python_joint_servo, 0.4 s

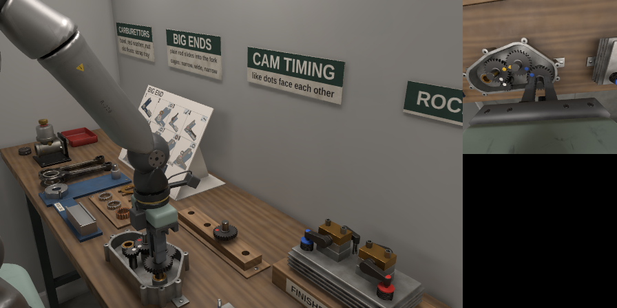R joints -13 9 -13 139 4 32 -2, 359 4 93, 0 0 -100, -2 -100 0, 16. Torso joints 542. Camera 53 -646 597, 56 74 -38, 79 -61 -1
arm.servo_j([-0.232, 0.159, -0.230, 2.428, 0.067, 0.559, -0.032])
arm.gripper.move(0.016)
torso.move(0.542)

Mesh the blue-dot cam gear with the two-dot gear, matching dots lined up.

arm.servo_j([-0.225, 0.184, -0.225, 2.436, 0.082, 0.525, -0.046])
arm.gripper.move(0.000)
